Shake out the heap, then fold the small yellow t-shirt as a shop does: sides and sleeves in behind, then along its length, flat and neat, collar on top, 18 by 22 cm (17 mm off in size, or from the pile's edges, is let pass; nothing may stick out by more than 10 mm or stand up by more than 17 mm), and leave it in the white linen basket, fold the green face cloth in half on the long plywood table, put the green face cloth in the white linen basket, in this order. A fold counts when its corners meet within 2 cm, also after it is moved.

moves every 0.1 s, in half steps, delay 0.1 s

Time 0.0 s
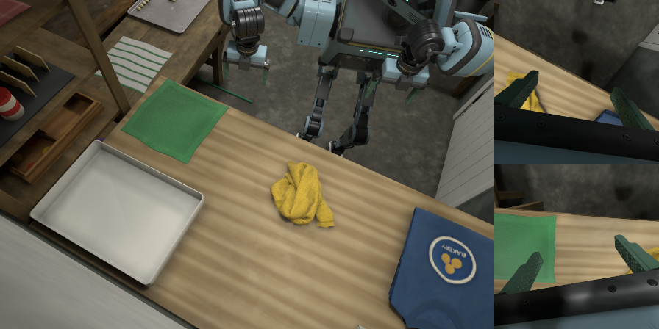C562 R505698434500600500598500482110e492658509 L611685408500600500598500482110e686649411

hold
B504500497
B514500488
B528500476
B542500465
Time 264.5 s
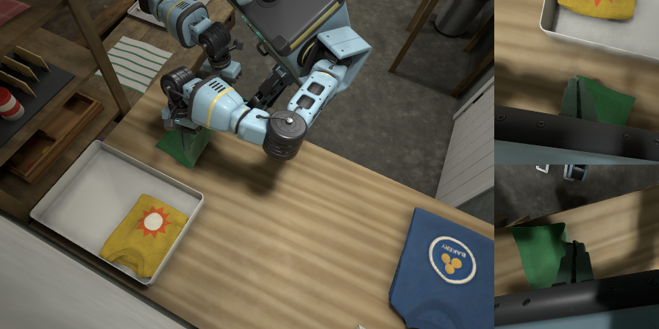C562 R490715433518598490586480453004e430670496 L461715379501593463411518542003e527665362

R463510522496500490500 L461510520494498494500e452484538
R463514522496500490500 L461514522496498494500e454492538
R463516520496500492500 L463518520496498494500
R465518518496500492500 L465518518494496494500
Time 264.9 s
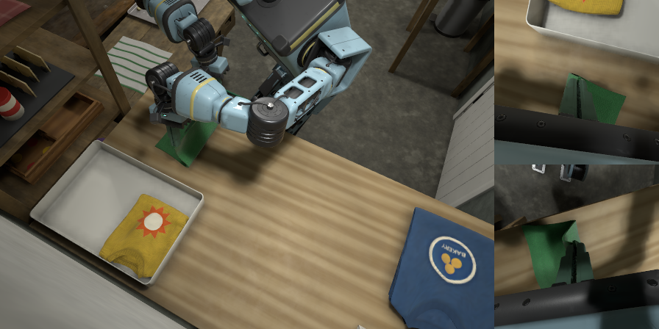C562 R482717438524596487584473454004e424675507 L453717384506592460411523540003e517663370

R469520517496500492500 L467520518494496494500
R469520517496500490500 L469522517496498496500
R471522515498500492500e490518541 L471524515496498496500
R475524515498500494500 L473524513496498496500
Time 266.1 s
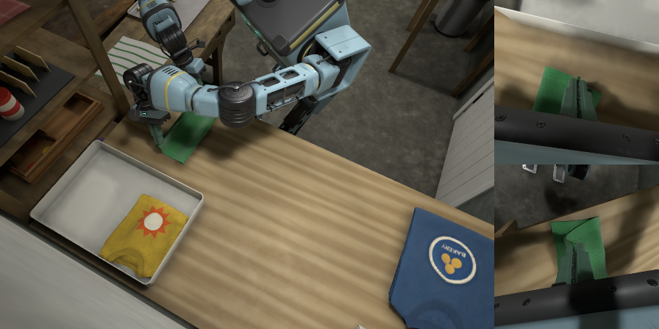C562 R467730446535591480580459456004e419687528 L438729392515587453412533534002e500671388

R514484493504500504500 L510486496502502502500
R528466489506502508500 L520470491504506504500
R539454482507502512500 L527458485506506506500
R543454482506502510500 L531456485506506506500
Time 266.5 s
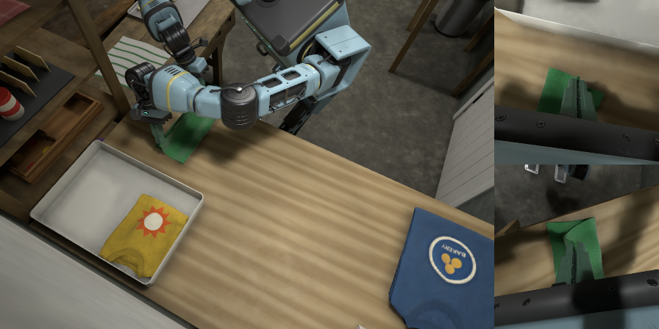C562 R469726445532593482581463455004e419684524 L440726391513588454412531536002e502669384

R543458482508504510500 L533460486506506506500e538468462
R541466480508504510500 L531466487506506506500
R539476480506502510500 L533476484506506506500
R537486480506502510500 L533484482506506506500
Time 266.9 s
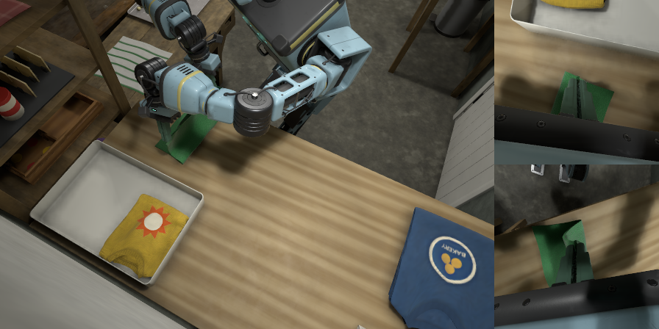C562 R479717440525596486582472451004e423675511 L447718388507591458412525541002e511663375

R537490480507502512500e524466451 L533488480506506506500
R537492480507502512500 L533490482506506506500
R535492480504502510500 L533490482506506506500
R533496482506502510500 L531494483508506506500
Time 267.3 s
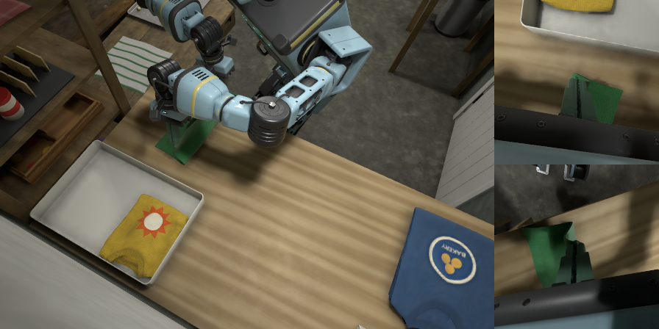C562 R487714436517598490584480449004e428669500 L454715384501593462413519546002e520661367

R531496483506502510500 L527494485508504508500
R529498485506502510500 L525498487506504508500
R525502487504502508500 L523500487504504506500
R523510487502502506500 L519504487502504504500
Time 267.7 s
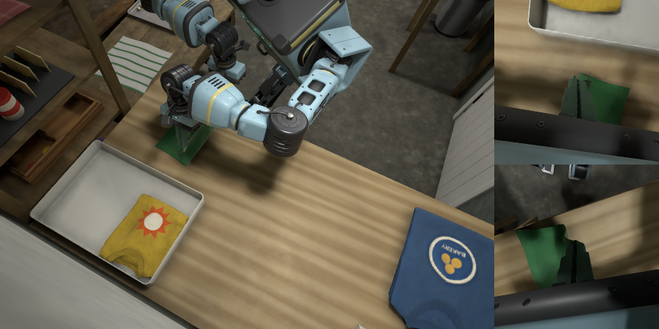C562 R494714432510599495584489447004e435665490 L460714381495594468414513550002e530662361

R521516487502502504500 L518510489502504504500
R520520489502502504500 L516512489
R516520491502502504500 L512510491502502504500
R510516496502502504500 L508510494502502504500
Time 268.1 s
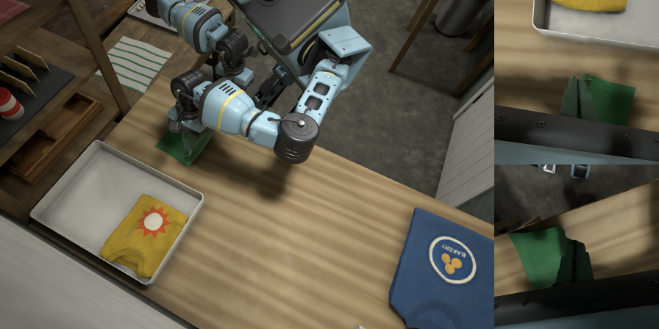C562 R499717429507600497583493445004e439665484 L464715378492595469415509552002e536664357

R504512498
R500506500 L500504500500502500500
R494500506498500496500 L494500504498500496500
R487498513496500492500 L486498509496498494500
